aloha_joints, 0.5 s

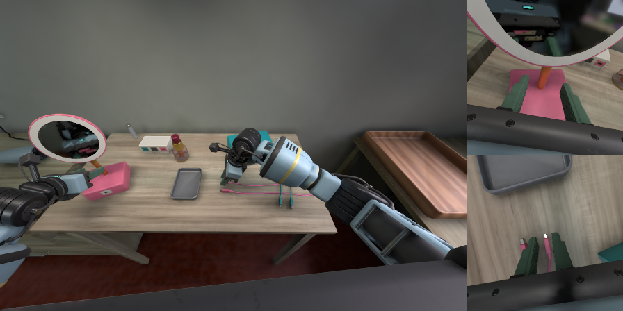R joints 78 15 -60 84 -117 83 -28, 530 0 30, 4 37 -93, 99 -10 0, 22. L joints 22 49 6 116 -147 53 22, 545 447 113, 85 3 -52, 3 -100 -1, 50. Torso joints 426. Base. Head -5 47. Camera 183 -7 535, 68 -6 -73, -9 -100 0
[0.376, 0.862, 0.097, 2.032, -2.572, 0.924, 0.390, 0.45, 1.363, 0.267, -1.049, 1.471, -2.041, 1.442, -0.491, 0.20, 0.426, 0.000, 0.000, 0.000, -0.088, 0.819]

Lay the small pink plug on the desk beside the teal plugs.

[0.526, 0.819, -0.027, 1.863, -2.575, 0.863, 0.325, 0.45, 1.343, 0.239, -1.072, 1.412, -2.065, 1.394, -0.515, 0.20, 0.426, 0.000, 0.000, 0.000, -0.088, 0.819]
